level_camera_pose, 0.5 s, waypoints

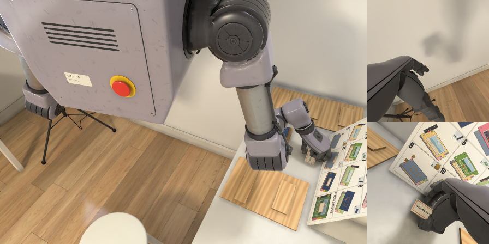R 444 864 626, 0 100 0, 87 0 -50, 42, tips 15 19 125, 23 75 126, 5 75 126, -11 40 66, -27 38 59. L -374 726 1042, 0 100 0, -29 0 -96, 96, tips 15 12 123, 26 -105 124, 5 -106 125, -16 -106 122, -40 -102 103. Base. Camera 1619, -4 73 69, 100 5 0
R611716406500600500587500450042t500500500i500500500m500500500r500500500l500500500 L407682511500600500471500404096t500500500i500500500m500500500r500500500l500500500 B500500500

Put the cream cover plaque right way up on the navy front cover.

R611716406500600500587500450014t500510500i499489500m500488500
